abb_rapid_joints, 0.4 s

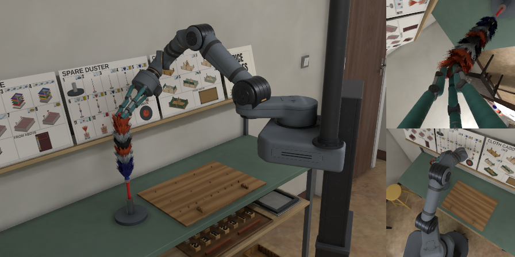R joints -20 39 45 79 33 86 123, 693 136 447, 23 77 -59, -14 -57 -81, 18. Torso joints 990. Base. Camera -136 1270 888, 40 -85 -35, -91 -41 -4
MoveAbsJ [-19.7,39.0,45.4,79.2,32.9,86.0,123.1], vmax, fine, tool0;
g_MoveTo 18.3;
Set_torso [989.5];
Set_base [0.0,0.0,0.0];

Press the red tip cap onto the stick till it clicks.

MoveAbsJ [-19.6,39.0,45.0,79.2,32.7,86.4,123.3], vmax, fine, tool0;
g_MoveTo 0.0;
Set_base [0.1,0.0,0.0];
